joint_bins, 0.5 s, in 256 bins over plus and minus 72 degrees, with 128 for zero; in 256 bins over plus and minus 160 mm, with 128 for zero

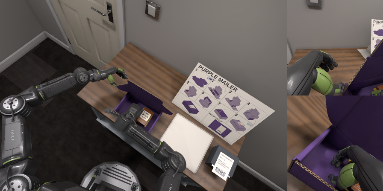R joints 60 11 -74 95 21 -96 78, 514 17 869, 5 -3 -100, 99 -13 5, 24, tips 14 28 124, 24 67 125, 6 67 125, -10 40 66, -22 39 60. L joints 83 46 -91 79 117 -26 17, 628 126 988, 0 -71 -71, -98 15 -15, 46, tips 16 -16 124, 21 -77 125, 4 -77 125, -12 -78 121, -27 -79 110. Torso joints 404. Base. Camera 219 -92 1810, 41 9 -91, 35 -93 7

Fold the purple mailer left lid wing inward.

128 128 128 128 128 128 128 74 129 127 128 128 128 128 128 128 128 128 128 128 128 128 128 130 130 125 134 124 131 134 132 127 128 128 128 128 128 128 128 128 128 128 128 128 128 128 128 128 128 128
